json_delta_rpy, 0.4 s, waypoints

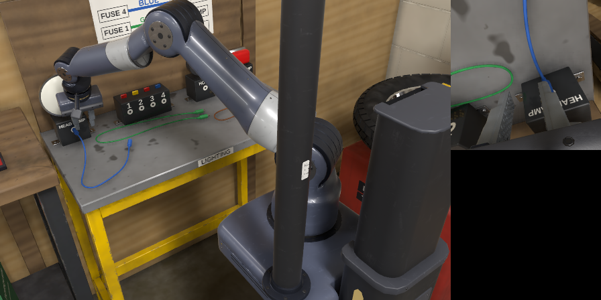R 675 286 936, 37 -4 -93, 11 99 0, 32. Base. Camera -443 515 1541, 70 -44 -56, -55 -83 -4

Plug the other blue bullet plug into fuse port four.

{"arm": {"position": {"x": -71.5, "y": -86.0, "z": -23.2}, "rotation": {"roll": 0.6, "pitch": 3.9, "yaw": -19.2}}}
